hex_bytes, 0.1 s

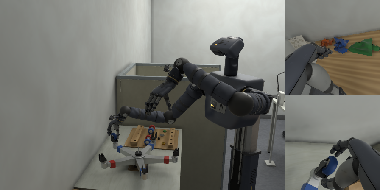R -198 775 1815, 0 100 0, -71 0 70, 65, tips 15 8 124, 24 87 125, 6 87 125, -10 41 60, -22 40 55. L 73 393 1205, 0 100 0, 90 0 43, 96, tips 15 12 123, 21 -106 124, 4 -106 125, -13 -107 122, -28 -104 102. Base. Camera 1672, 0 26 97, 100 0 0

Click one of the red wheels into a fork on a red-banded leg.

7FF7F97EE80080080056D800800800800800800800800800800800800800800800800800800800800800000800800800800800800800800800800800800800800800800800800
